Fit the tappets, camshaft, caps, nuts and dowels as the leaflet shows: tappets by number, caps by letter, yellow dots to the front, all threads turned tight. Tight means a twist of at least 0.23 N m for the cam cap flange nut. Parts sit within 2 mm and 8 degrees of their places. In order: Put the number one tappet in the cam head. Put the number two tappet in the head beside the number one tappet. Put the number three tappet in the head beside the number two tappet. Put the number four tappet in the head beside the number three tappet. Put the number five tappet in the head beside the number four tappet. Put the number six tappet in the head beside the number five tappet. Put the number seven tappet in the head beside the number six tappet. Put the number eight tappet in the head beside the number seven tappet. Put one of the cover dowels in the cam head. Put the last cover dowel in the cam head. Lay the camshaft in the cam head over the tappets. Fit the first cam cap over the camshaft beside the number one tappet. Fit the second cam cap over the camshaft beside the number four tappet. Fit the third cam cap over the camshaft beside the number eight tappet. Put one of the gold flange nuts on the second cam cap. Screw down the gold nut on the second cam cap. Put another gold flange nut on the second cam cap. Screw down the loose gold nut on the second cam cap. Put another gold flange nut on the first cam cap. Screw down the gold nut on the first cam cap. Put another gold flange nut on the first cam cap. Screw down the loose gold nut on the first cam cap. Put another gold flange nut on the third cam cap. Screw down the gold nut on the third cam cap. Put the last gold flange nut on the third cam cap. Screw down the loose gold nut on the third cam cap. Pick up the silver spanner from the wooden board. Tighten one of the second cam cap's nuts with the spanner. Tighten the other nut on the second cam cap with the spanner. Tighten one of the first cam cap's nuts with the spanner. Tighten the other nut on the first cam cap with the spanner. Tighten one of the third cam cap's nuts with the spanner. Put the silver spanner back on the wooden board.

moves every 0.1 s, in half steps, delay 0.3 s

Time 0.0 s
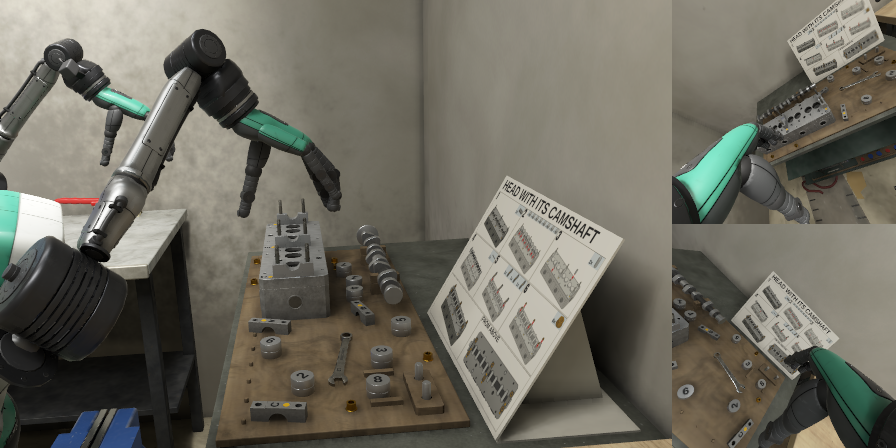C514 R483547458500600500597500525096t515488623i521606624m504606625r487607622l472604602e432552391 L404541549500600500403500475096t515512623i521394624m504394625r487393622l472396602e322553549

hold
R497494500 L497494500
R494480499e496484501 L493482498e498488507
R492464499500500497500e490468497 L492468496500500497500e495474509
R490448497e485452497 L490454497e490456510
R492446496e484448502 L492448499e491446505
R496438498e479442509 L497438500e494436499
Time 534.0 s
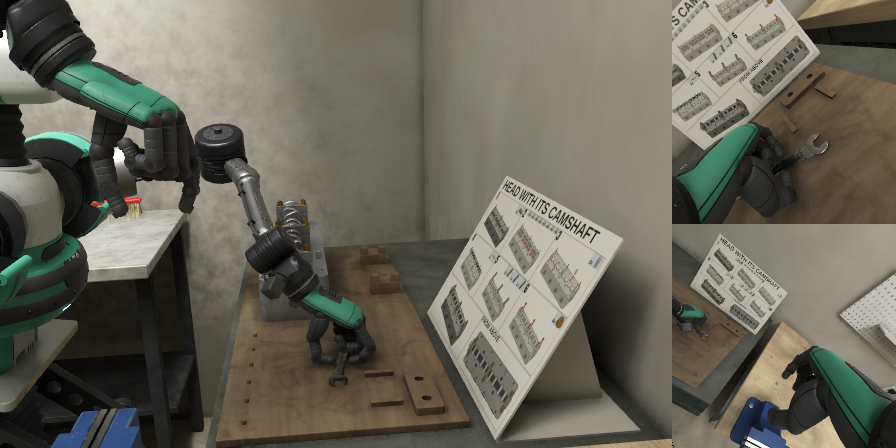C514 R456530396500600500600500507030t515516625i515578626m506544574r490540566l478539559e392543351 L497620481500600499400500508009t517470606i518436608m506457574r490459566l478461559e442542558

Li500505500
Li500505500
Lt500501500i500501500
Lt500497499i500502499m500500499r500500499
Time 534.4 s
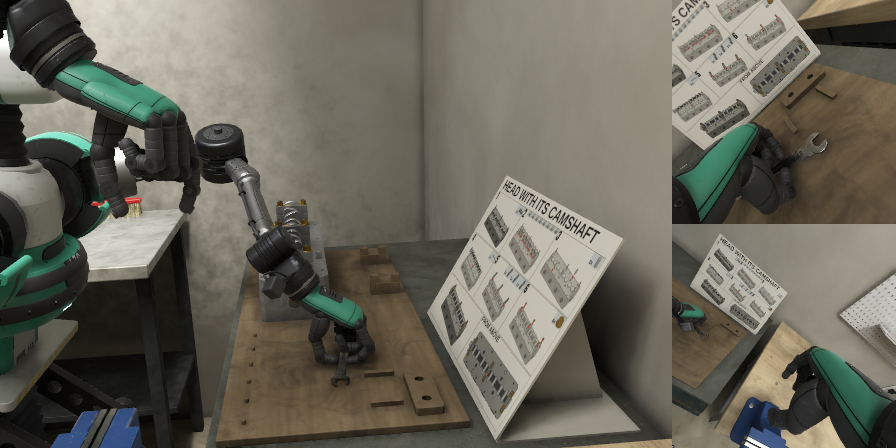C514 R456530396500600500600500507030t515516625i515578626m506544574r490540566l478539559e392543351 L498620481500600499400500508005t517468606i518440608m506457574r490459566l478461559e442542558

Lt501496499i501503498m500500497r500500497l501500497
hold
Lt501497499i501504499m500500497r500500497
Lt500497499m500500497r500500497l500500498
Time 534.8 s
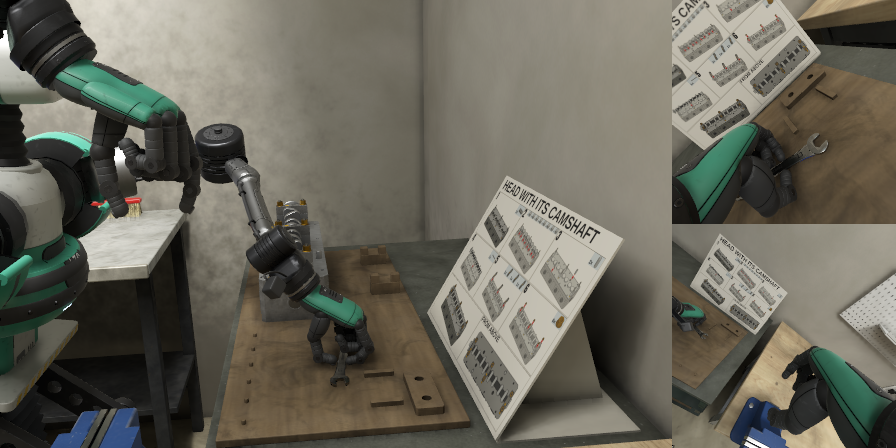C514 R456530396500600500600500507030t515516625i515578626m506544574r490540566l478539559e392543351 L498620481500600499400500508004t517468606i518441607m506457574r490459566l478461559e442542558

Lm500500497l500500498
Li500504499m500500497r500500497l500499498
Lm500500497l500499498
Lm500500497r500499497l500499498
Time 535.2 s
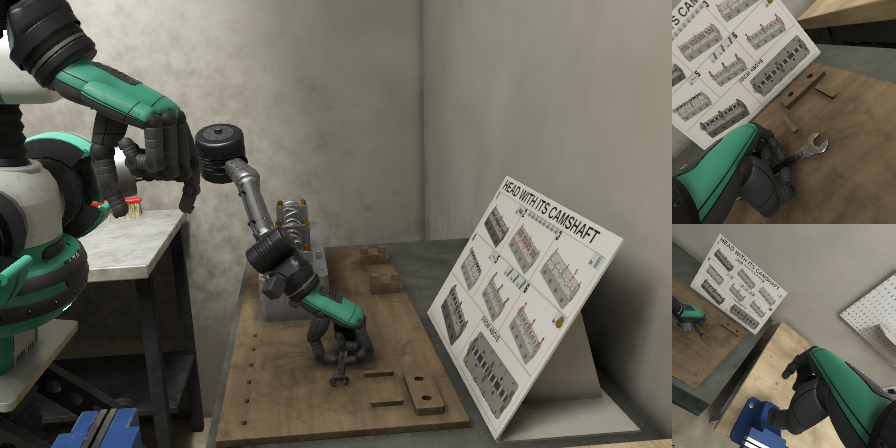C514 R456530397500600500600500507030t515516625i515578626m506544574r490540566l478539559e392543351 L497620481500600499400500508002t518466605i519442607m506456569r490460562l479461556e442542558

hold
L497500500e500492497
L497494500m500499499r500499499
L498490501
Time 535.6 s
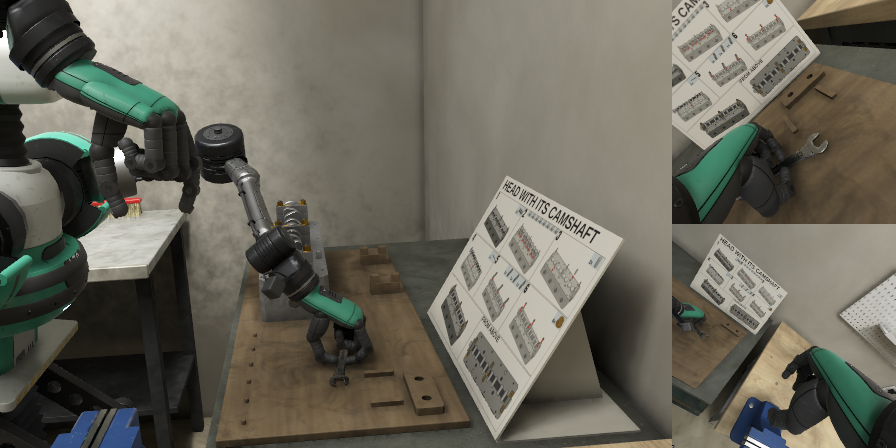C514 R456530396500600500600500507030t515516625i515578626m506544574r490540566l478539559e392543351 L497620481500600499400500508002t518466605i518442608m506456566r490459559l478459553e442542558

L500486500
L500484500
L500482500
L503484498
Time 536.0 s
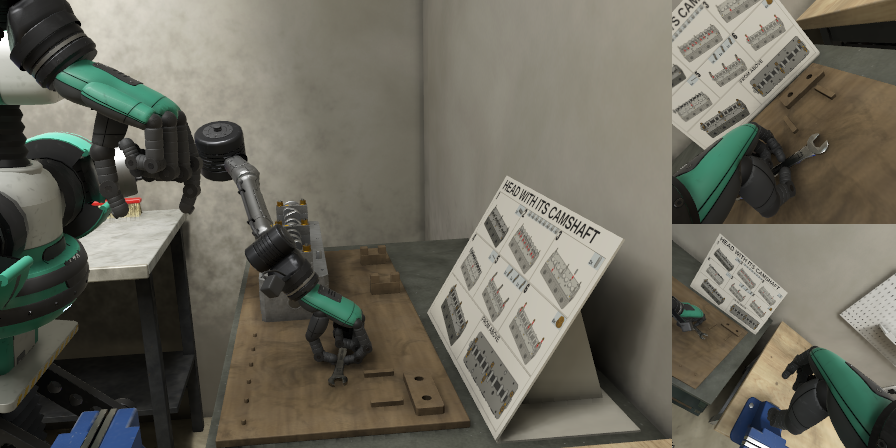C514 R456530396500600500600500507030t515516625i515578626m506544574r490540566l478539559e392543351 L497619481500600499400500508002t518466606i518442608m506456564r490458557l478459553e442541558

L507486492500498500500
L516486478500496500500
L526486465500492500500
L535490450500490500500
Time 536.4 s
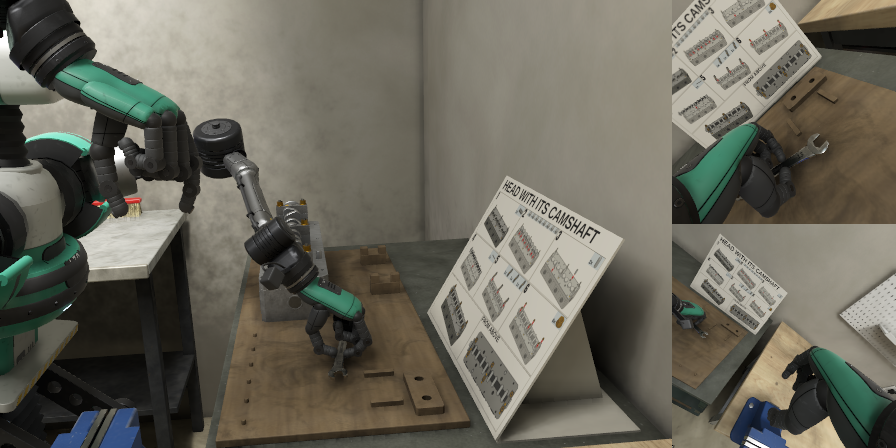C514 R456530397500600500600500507030t515516625i515578626m506544574r490540566l478539559e392543351 L497616480500600499400500508002t518466606i518442608m506455564r490458557l478459553e442540558

L543492441502488499500e516506427
L545494437500488500500e515508418
L543496441500488500500
L536502455499490498500
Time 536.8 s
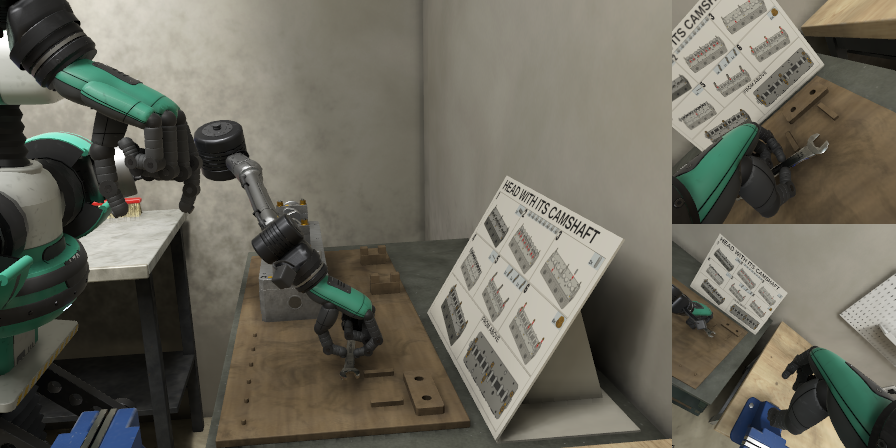C514 R456530397500600500600500507030t515516625i515578626m506544574r490540566l478539559e392543351 L503614473500600499400500502002t518466606i518442608m506455564r490458557l478459553e445541546

L525506468500492497500
L514508482
L505510491
L502514499
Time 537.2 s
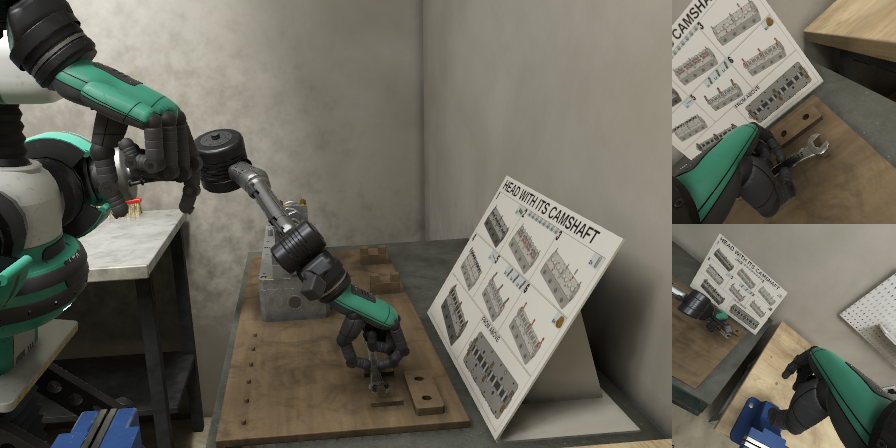C514 R456530396500600500600500507030t515516625i515578626m506544574r490540566l478539559e392543351 L511614462499600499400499494002t518466606i518442608m506455564r490458557l478459553e446544533

L500516500
L500514500
L500510500
L500506500
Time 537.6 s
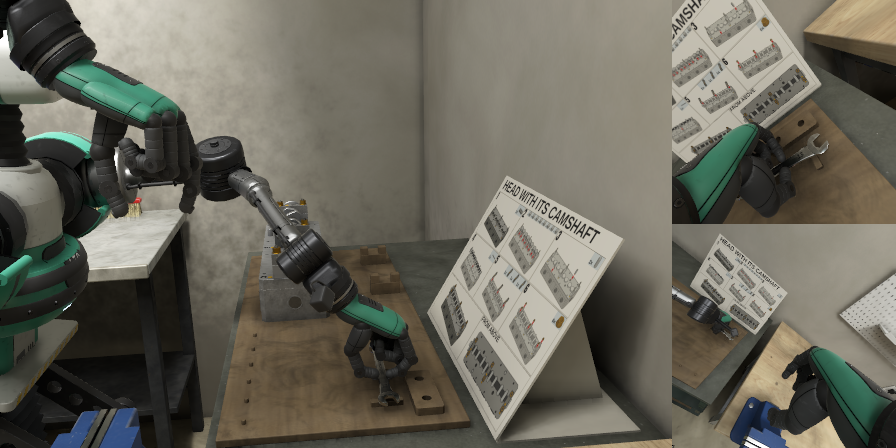C514 R456530396500600500600500507030t515516625i515578626m506544574r490540566l478539559e392543351 L513617460500600500400500493002t518466606i518442608m506455564r490458557l478459553e446546530

hold
hold
hold
L500504500t500499500i501502499
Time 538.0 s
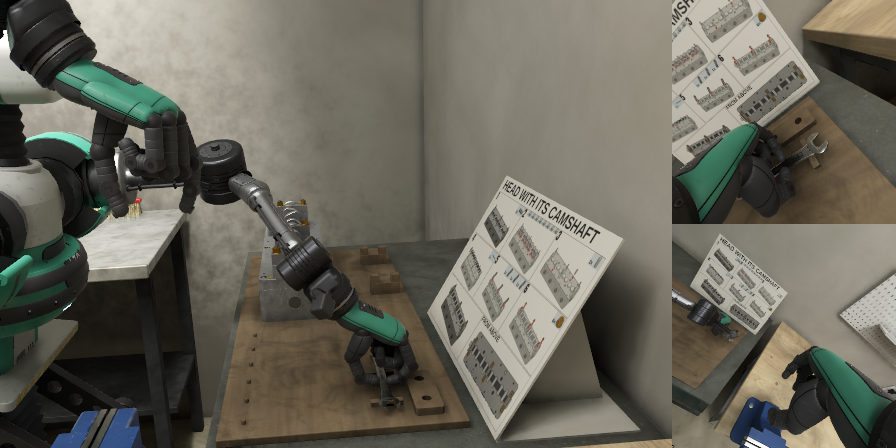C514 R456530397500600500600500507030t515516625i515578626m506544574r490540566l478539559e392543351 L513618460500600500400500493002t518466606i518442608m506455564r490458557l478459553e447547530

Lt500500501i500501500
Lt500501500i500499500
Lt500502500i499498500
Lt500503501i500497500
Lt500504501i499497500
Lt500508501i499489500m500501504r500501502l500500502
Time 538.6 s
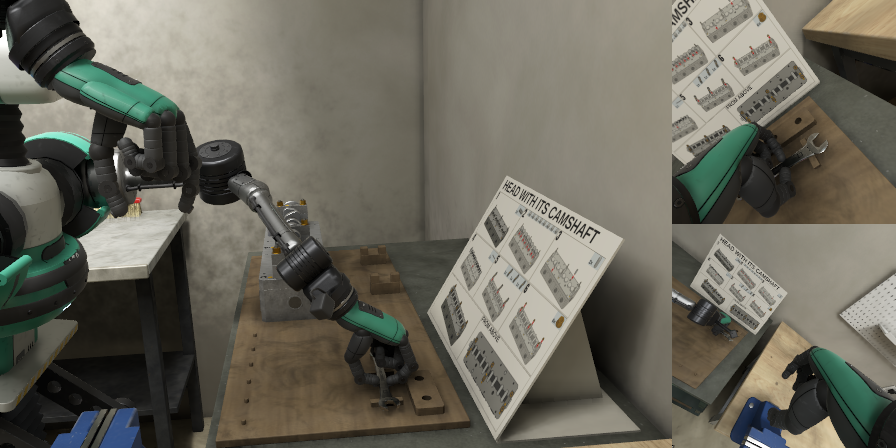C514 R456530396500600500600500507030t515516625i515578626m506544574r490540566l478539559e392543351 L513619460500600500400500493004t518467606i518441608m506455564r490458557l478459553e447547530

Lt499507501i498486500m500500506r500501504
Lt499505500i498485501m500501507l501503503
Li498487501m500500505l501502503
L501502502t500500499i499494501m500500503r500500502l501501503
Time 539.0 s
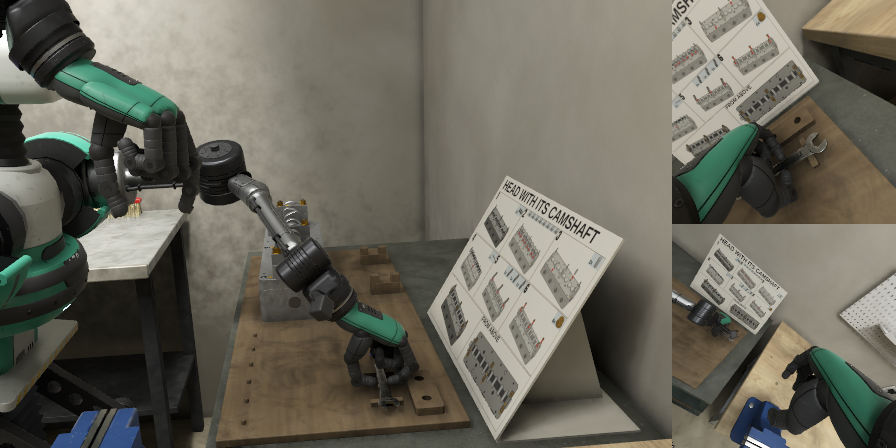C514 R456530396500600500600500507030t515516625i515578626m506544574r490540566l478539559e392543351 L512619460500600500400500493011t518474607i518438606m506456567r490459559l478459554e446547530

Li499496502m500500502l500500502
Li499498502r500500502l500500502
Li500499502r500500502
L502502503
